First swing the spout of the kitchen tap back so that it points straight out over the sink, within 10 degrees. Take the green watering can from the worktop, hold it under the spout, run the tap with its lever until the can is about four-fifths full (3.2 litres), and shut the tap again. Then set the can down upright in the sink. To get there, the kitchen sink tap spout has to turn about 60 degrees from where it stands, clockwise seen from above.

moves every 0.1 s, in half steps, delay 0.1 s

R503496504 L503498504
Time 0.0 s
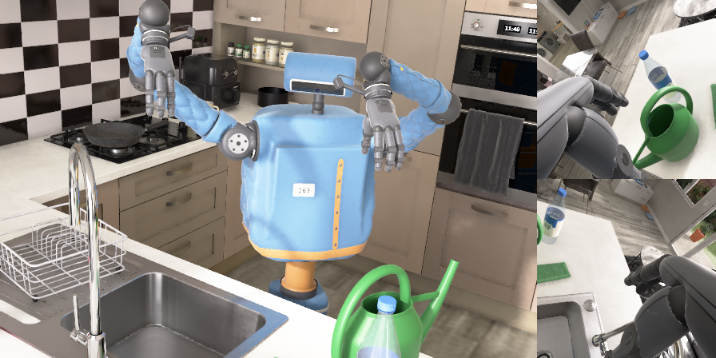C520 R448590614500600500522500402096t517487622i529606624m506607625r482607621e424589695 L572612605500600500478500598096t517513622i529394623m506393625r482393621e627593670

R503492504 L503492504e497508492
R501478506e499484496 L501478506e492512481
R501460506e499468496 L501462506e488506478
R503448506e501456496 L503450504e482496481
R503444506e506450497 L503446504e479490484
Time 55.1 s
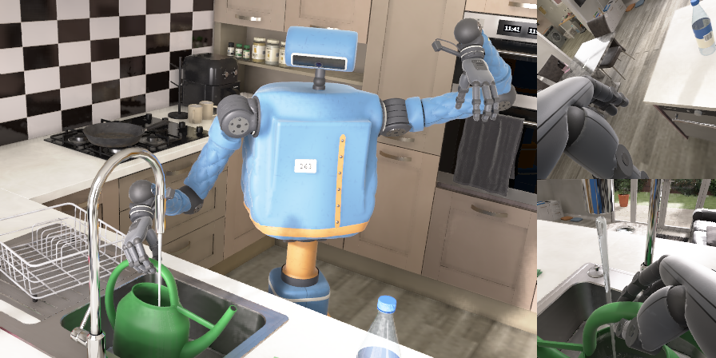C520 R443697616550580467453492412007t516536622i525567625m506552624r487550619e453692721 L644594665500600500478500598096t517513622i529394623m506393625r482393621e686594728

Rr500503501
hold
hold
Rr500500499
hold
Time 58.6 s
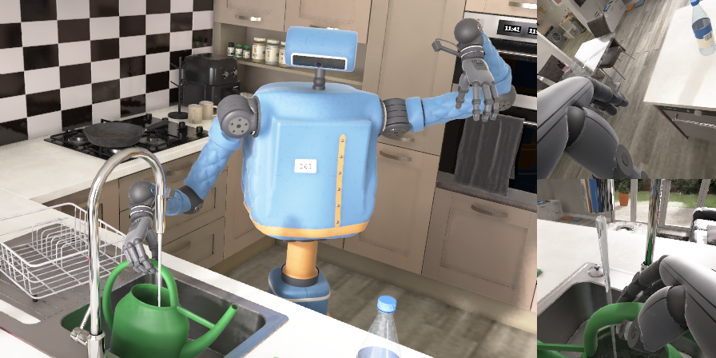C520 R443697616551580467453493412007t513536622i525566625m506552624r487552619e453692721 L644594665500600500478500598096t517513622i529394623m506393625r482393621e686594728

hold
hold
hold
hold
hold
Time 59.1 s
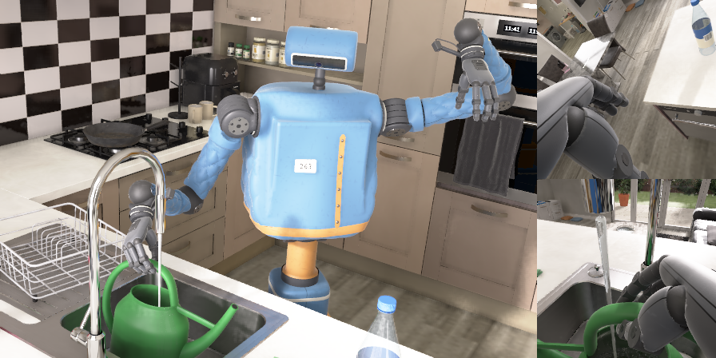C520 R443697615551580467453493412007t513536622i525566625m506552624r487552619e453692721 L644594665500600500478500598096t517513622i529394623m506393625r482393621e686594728

hold
hold
hold
hold
hold
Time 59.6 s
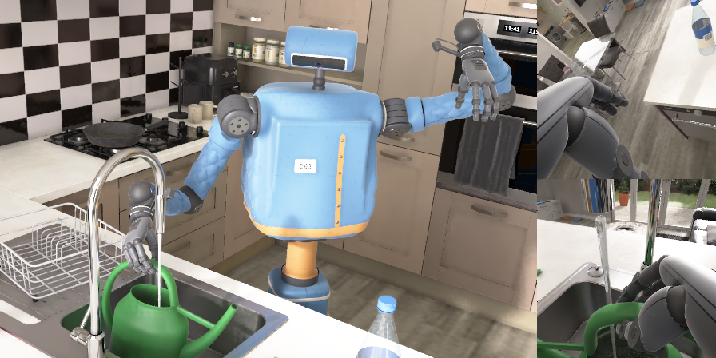C520 R443697615551580467453493412007t513536622i525566625m506552624r487552619e453692721 L644594665500600500478500598096t517513622i529394623m506393625r482393621e686594728

hold
hold
hold
hold
hold
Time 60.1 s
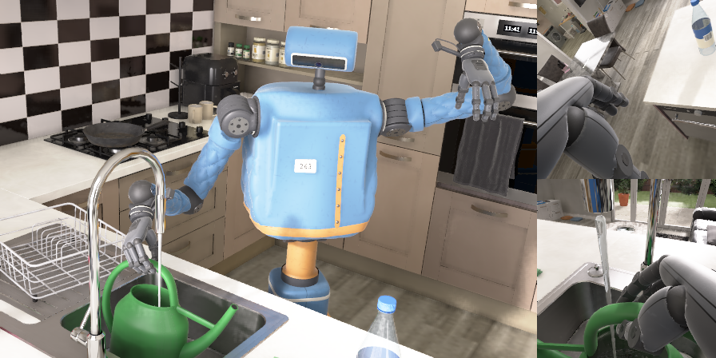C520 R443697616551580467453493412007t513536622i525566625m506552624r487552619e453692721 L644594665500600500478500598096t517513622i529394623m506393625r482393621e686594728

hold
hold
hold
hold
hold
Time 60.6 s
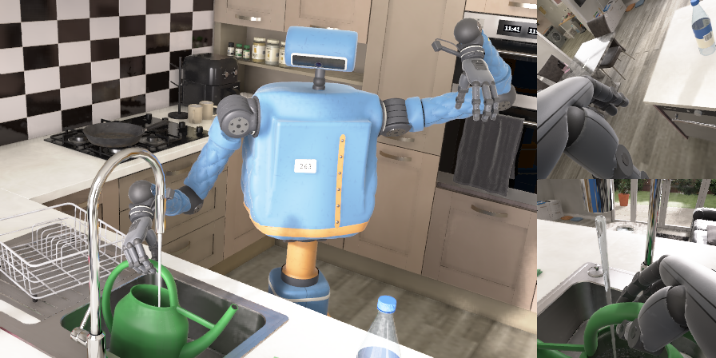C520 R443697616551580467453493412007t513536622i525566625m506552624r487552619e453692721 L644594665500600500478500598096t517513622i529394623m506393625r482393621e686594728

hold
hold
hold
hold
hold
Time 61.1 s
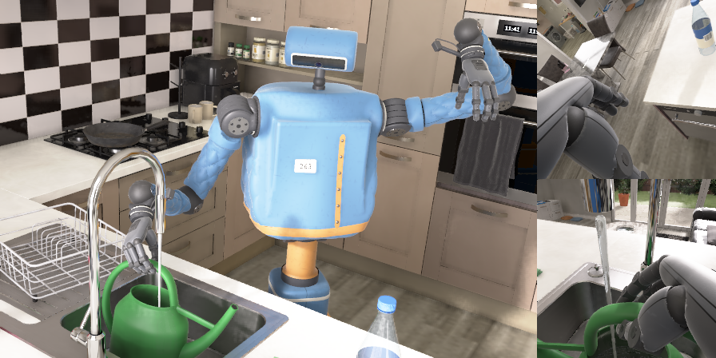C520 R443697616551580467453493412007t513536622i525566625m506552624r487552619e453692721 L644594665500600500478500598096t517513622i529394623m506393625r482393621e686594728

hold
hold
hold
hold
hold
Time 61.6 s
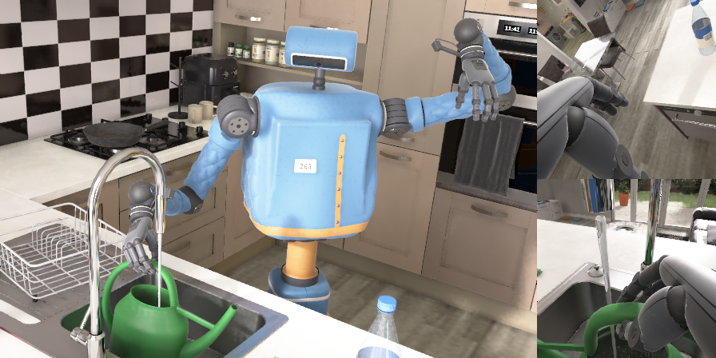C520 R443697616551580467453493412007t513536622i525566625m506552624r487552619e453692721 L643594665500600500478500598096t517513622i529394623m506393625r482393621e686594728

hold
hold
hold
hold
hold
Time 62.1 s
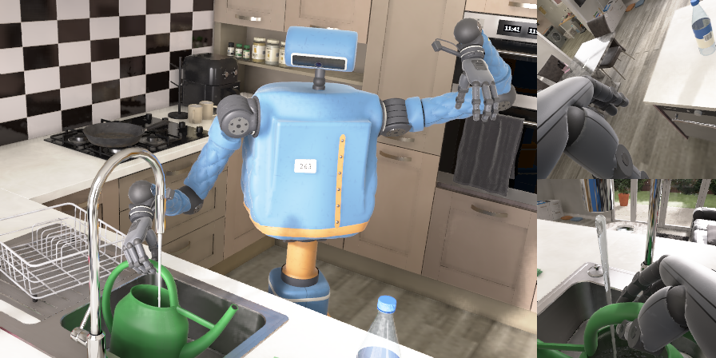C520 R443697616551580467453493412007t513536622i525566625m506552624r487552619e453692721 L643594665500600500478500598096t517513622i529394623m506393625r482393621e686594728

hold
hold
hold
hold
hold
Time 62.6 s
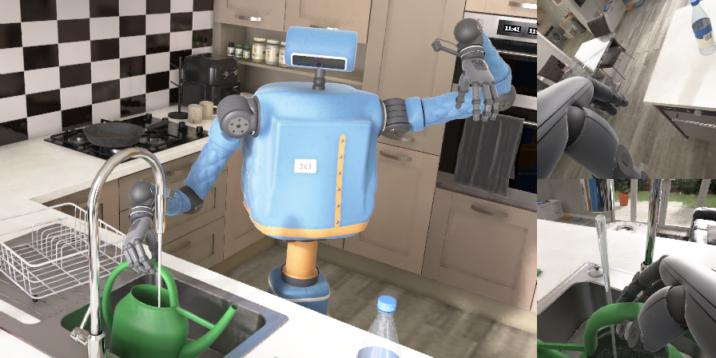C520 R443697616551580467453493412007t513536622i525566625m506552624r487552619e453692721 L643594665500600500478500598096t517513622i529394623m506393625r482393621e686594728

hold
hold
hold
hold
hold
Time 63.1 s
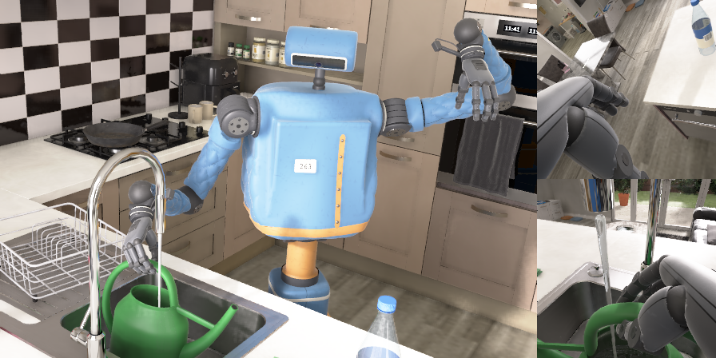C520 R443697616551580467453493412007t513536622i525566625m506552624r487552619e453692721 L643594665500600500478500598096t517513622i529394623m506393625r482393621e686594728

hold
hold
hold
hold
hold
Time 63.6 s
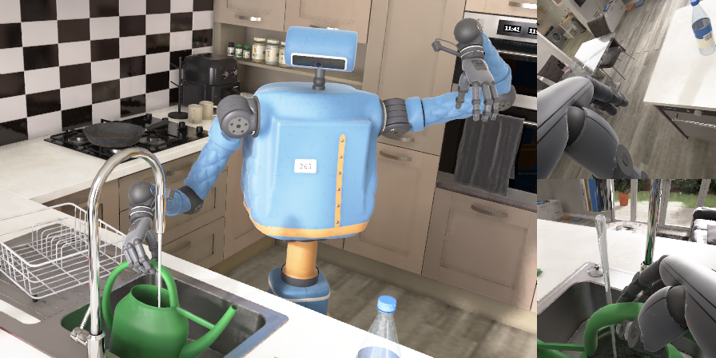C520 R443697616551580467453493412007t513536622i525566625m506552624r487552619e453692721 L643594665500600500478500598096t517513622i529394623m506393625r482393621e686594728

hold
hold
hold
hold
hold
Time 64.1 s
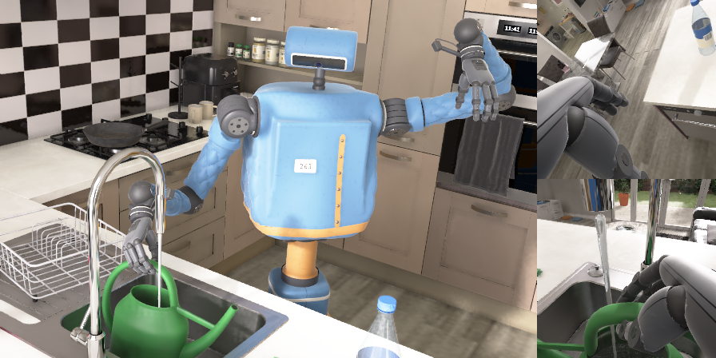C520 R443697616551580467453493412007t513536622i525566625m506552624r487552619e453692721 L643594665500600500478500598096t517513622i529394623m506393625r482393621e686594728

hold
hold
hold
hold
hold
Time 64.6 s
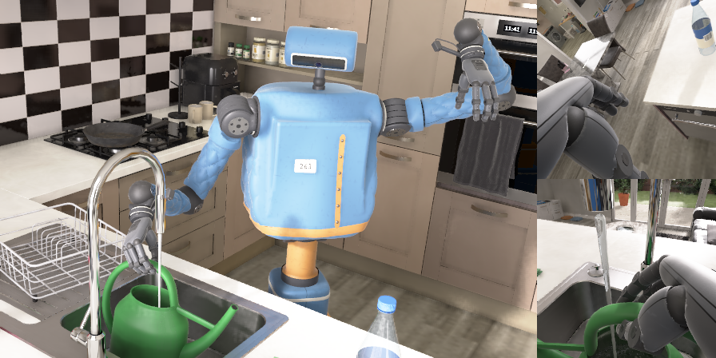C520 R443697616551580467453493412007t513536622i525566625m506552624r487552619e453692721 L643594665500600500478500598096t517513622i529394623m506393625r482393621e686594728

hold
hold
hold
hold
hold
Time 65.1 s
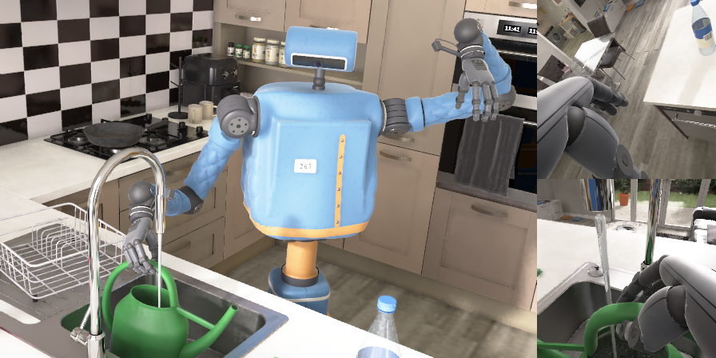C520 R443698616551580467453493412007t513536622i525566625m506552624r487552619e453692721 L643594665500600500478500598096t517513622i529394623m506393625r482393621e686594728

hold
hold
hold
hold
hold
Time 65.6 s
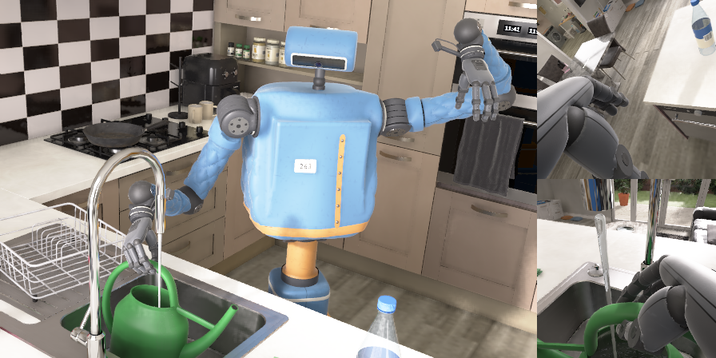C520 R443698616551580467453493412007t513536622i525566625m506552624r487552619e453692721 L643594665500600500478500598096t517513622i529394623m506393625r482393621e686594728

hold
hold
hold
hold
hold
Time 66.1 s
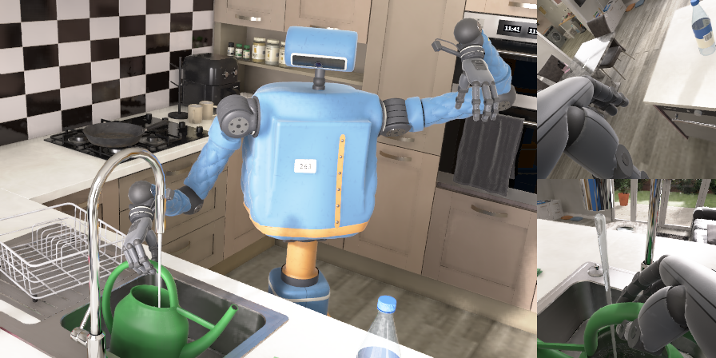C520 R443698616551580467453493412007t513536622i525566625m506552624r487552619e453692721 L643594665500600500478500598096t517513622i529394623m506393625r482393621e686594728

hold
hold
hold
hold
hold
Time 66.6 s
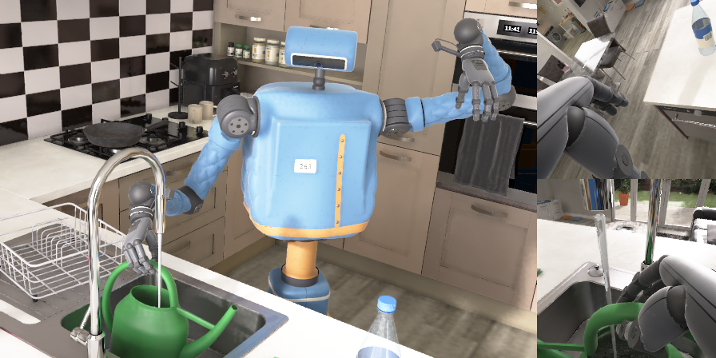C520 R443698616551580467453493412007t513536622i525566625m506552624r487552619e453692721 L643594665500600500478500598096t517513622i529394623m506393625r482393621e686594728

hold
hold
hold
hold
hold
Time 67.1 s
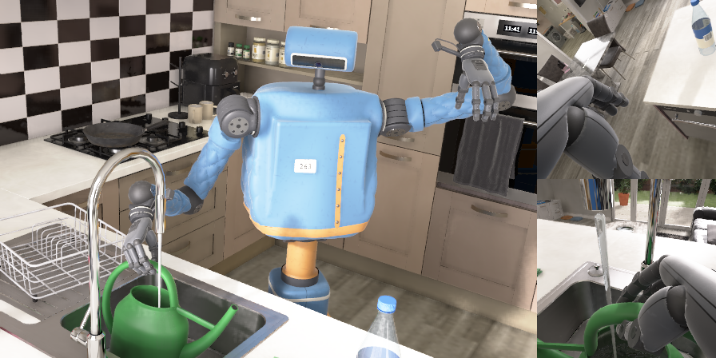C520 R443698616551580467453493412007t513536622i525566625m506552624r487552619e453692721 L643594665500600500478500598096t517513622i529394623m506393625r482393621e686594728

hold
hold
hold
hold
hold
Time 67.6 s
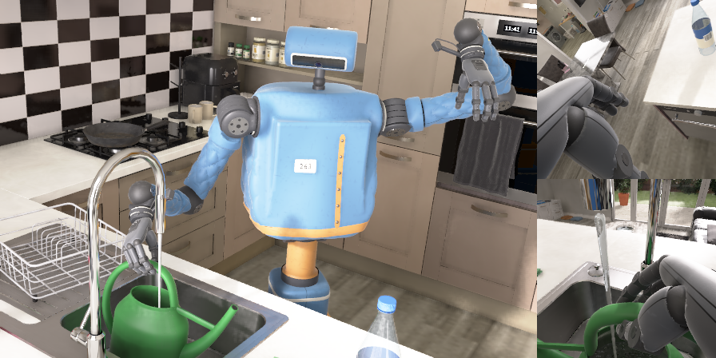C520 R443698616551580467453493412007t513536622i525566625m506552624r487552619e453692721 L643594665500600500478500598096t517513622i529394623m506393625r482393621e686594728

hold
hold
hold
hold
hold
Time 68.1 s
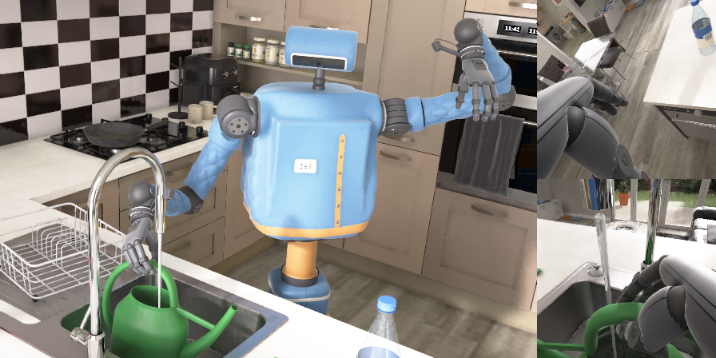C520 R443698616551580467453493412007t513536622i525566625m506552624r487552619e453692721 L643594665500600500478500598096t517513622i529394623m506393625r482393621e686594728

hold
hold
hold
hold
hold
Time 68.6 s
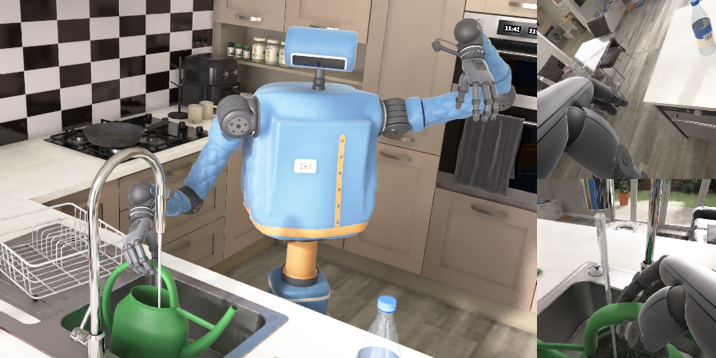C520 R443698616551580467453493412007t513536622i525566625m506552624r487552619e453692721 L643594665500600500478500598096t517513622i529394623m506393625r482393621e686594728

hold
hold
hold
hold
hold
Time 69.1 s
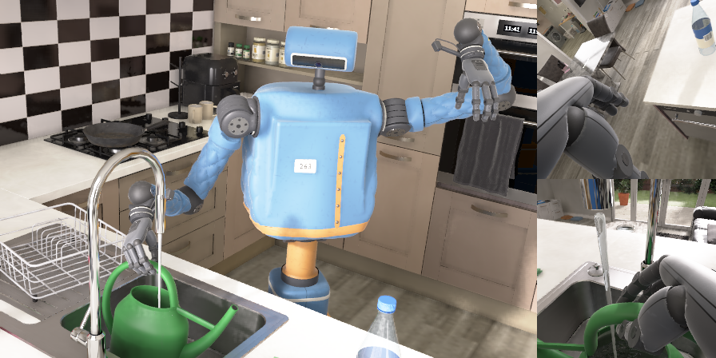C520 R443698616551580467453493412007t513536622i525566625m506552624r487552619e453692721 L643594665500600500478500598096t517513622i529394623m506393625r482393621e686594728

hold
hold
hold
hold
hold
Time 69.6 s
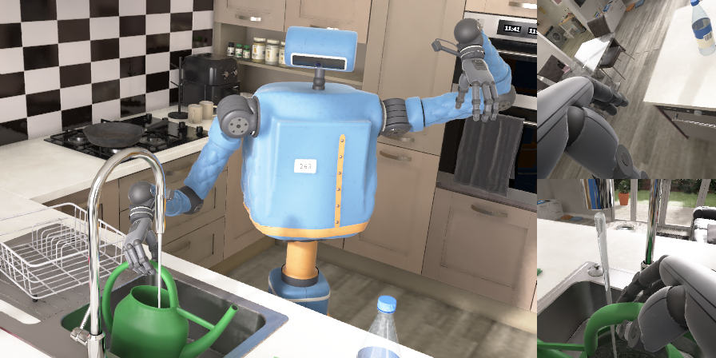C520 R443698616551580467453493412007t513536622i525566625m506552624r487552619e453692721 L643594665500600500478500598096t517513622i529394623m506393625r482393621e686594728

hold
hold
hold
hold
hold
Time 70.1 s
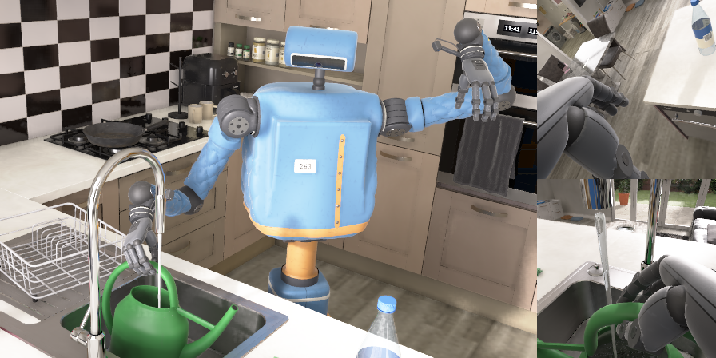C520 R443698616551580467453493412007t512536622i525566625m506552624r487552619e453692721 L643594665500600500478500598096t517513622i529394623m506393625r482393621e686594728

hold
hold
hold
hold
hold
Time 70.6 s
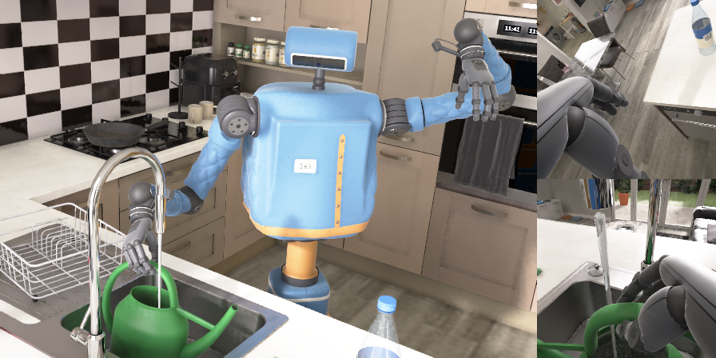C520 R443698616551580467453493412007t512536622i525566625m506552624r487552619e453692721 L643594665500600500478500598096t517513622i529394623m506393625r482393621e686594728

hold
hold
hold
hold
hold
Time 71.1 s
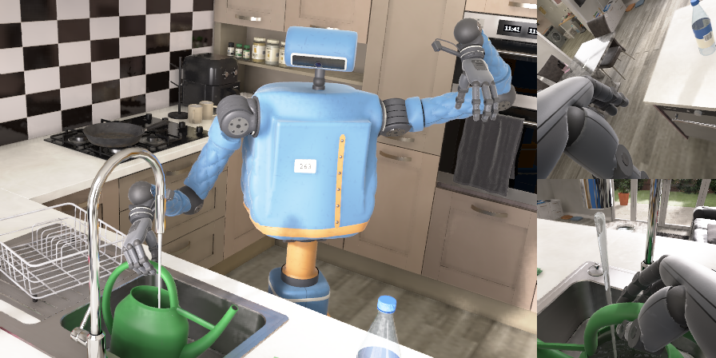C520 R443698616551580467453494412007t512536622i525566625m506552624r487552619e453692721 L643594665500600500478500598096t517513622i529394623m506393625r482393621e686594728

hold
hold
hold
hold
hold
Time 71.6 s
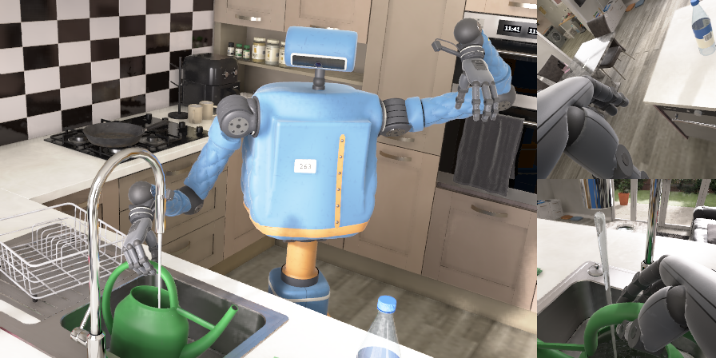C520 R443698616551580467453494412007t512536622i525566625m506552624r487552619e453692721 L643594665500600500478500598096t517513622i529394623m506393625r482393621e686594728

hold
hold
hold
hold
hold
